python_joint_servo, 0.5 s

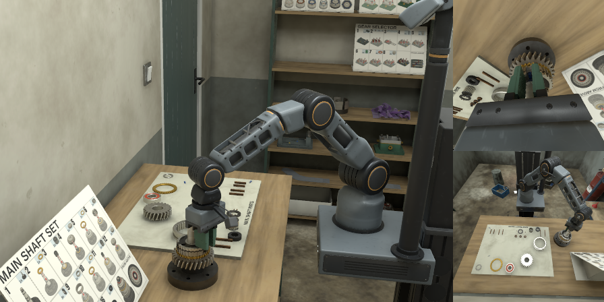R joints -39 39 79 1 62 70, 480 339 120, 0 1 -100, 52 85 1, 16. Torso joints 528. Base. Camera 269 1510 793, 13 -93 -34, -99 -15 2
arm.servo_j([-0.675, 0.678, 1.378, 0.011, 1.082, 1.216])
arm.gripper.move(0.016)
torso.move(0.528)
base.move(0.000, 0.000, 0.000)

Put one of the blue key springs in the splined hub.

arm.servo_j([-0.674, 0.627, 1.325, 0.015, 1.188, 1.215])
